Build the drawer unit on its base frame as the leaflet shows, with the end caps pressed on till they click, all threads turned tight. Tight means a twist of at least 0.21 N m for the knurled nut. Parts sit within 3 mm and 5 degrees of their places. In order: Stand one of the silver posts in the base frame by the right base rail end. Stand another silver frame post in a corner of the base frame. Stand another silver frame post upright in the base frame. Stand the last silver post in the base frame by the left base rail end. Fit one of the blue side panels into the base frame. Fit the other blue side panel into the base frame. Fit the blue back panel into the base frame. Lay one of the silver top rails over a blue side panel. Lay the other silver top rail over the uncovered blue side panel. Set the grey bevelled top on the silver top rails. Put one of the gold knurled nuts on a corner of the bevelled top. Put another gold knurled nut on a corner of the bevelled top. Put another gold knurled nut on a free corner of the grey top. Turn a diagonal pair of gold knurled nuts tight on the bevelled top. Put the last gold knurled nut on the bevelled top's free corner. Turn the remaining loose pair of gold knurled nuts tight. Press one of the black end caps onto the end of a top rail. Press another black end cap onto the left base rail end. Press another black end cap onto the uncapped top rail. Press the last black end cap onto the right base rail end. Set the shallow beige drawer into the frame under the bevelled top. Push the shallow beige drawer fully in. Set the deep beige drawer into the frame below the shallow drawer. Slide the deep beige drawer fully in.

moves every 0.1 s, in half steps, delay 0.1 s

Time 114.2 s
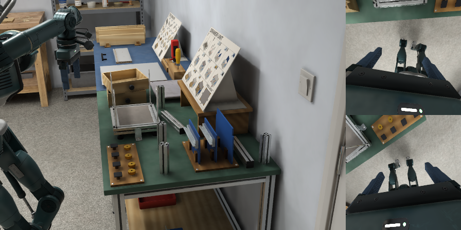C524 R409619598500600501490501401110e373579533 L392630669501600500491500400110e379588742

hold
R500496500 L500496500
R500484500e500484500 L500484500e500484500
R500468500e500466500 L500468500e500466500
R500454500e500454500 L500454500e500454500
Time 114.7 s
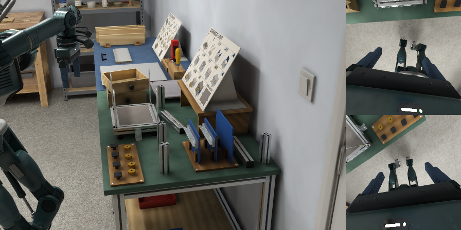C524 R409617598500600501490501401110e373578533 L392628669501600500491500400110e379587742

R500446500e499452502 L500446500e501452498
R500446500e499452502 L500446500e501452498
R500450500e500454500 L500452500e500454500
R500454500e500456500 L500454500e500454500
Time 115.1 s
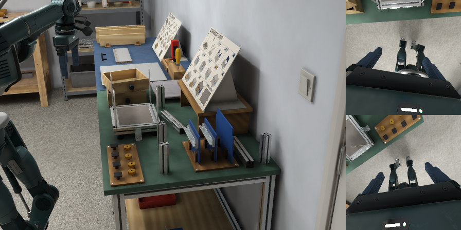C524 R409606598500600501490501401110e373568534 L392617669501600500491500400110e379577742

R500458500e500458500 L500458500e500456500
R500460500e500458500 L500460500e500458500
R500462500e500458500 L500460500e500458500
R500468500e501460498 L500466500e501462503
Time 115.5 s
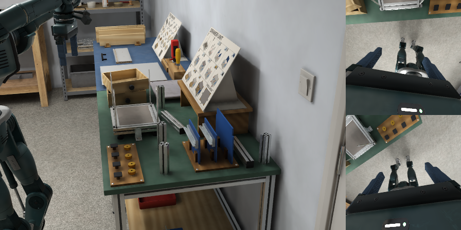C524 R409597598500600501490501401110e373559534 L392608669501600500491500400110e379568742

R500480500e501472498 L500480500e501474503
R500494500
hold
hold
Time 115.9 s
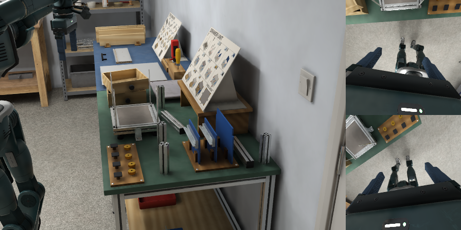C524 R409594598500600501490501401110e373553533 L392605669501600500491500400110e379563742

hold
hold
L500500500 B504499503
B514497511
B528495522
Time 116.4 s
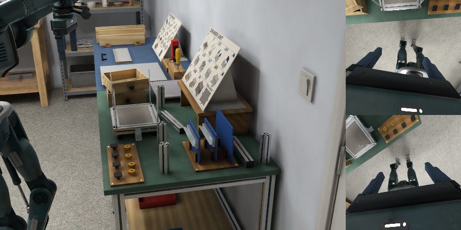C524 R409594598500600501490501401110e373553533 L392604669501600500491500400110e379563742

B542493533
B552492541
B560491547
B563491549
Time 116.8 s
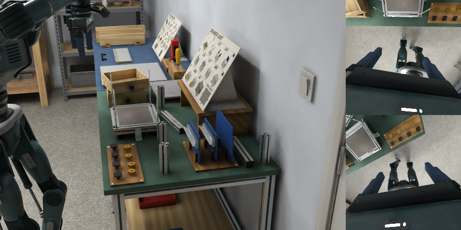C524 R427594603500600501499501400110e397553535 L404604672501600500500500400110e385563744

B562491549
B558491546
B551492541
B540493532
